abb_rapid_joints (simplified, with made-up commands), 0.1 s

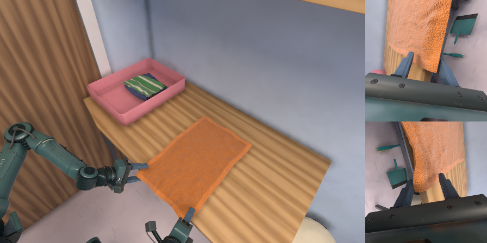R joints 116 49 -121 130 -150 53 11, 510 -124 766, 82 27 -50, 52 0 85, 53. L joints 101 52 -104 130 -147 60 1, 508 124 765, 82 -25 -52, -54 0 -84, 53. Torso joints 106. Base. Camera 330 -259 1475, 50 48 -72, 70 -71 2
T_ROB_R: MoveAbsJ [116.1,48.8,-121.4,130.0,-149.8,52.5,11.3], v10, fine, tool0;
T_ROB_R: g_MoveTo 53.2;
T_ROB_L: MoveAbsJ [101.4,52.1,-104.4,130.4,-146.9,60.1,0.7], v10, fine, tool0;
T_ROB_L: g_MoveTo 52.6;
Set_torso [105.8];
Set_base [0.0,0.0,0.0];

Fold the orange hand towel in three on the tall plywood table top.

T_ROB_R: MoveAbsJ [116.9,48.9,-121.1,130.2,-148.6,52.6,10.7], v40, fine, tool0;
T_ROB_R: g_MoveTo 43.2;
T_ROB_L: MoveAbsJ [102.1,52.3,-103.9,130.6,-145.6,60.3,0.1], v40, fine, tool0;
T_ROB_L: g_MoveTo 42.6;
Set_base [0.1,0.0,0.0];
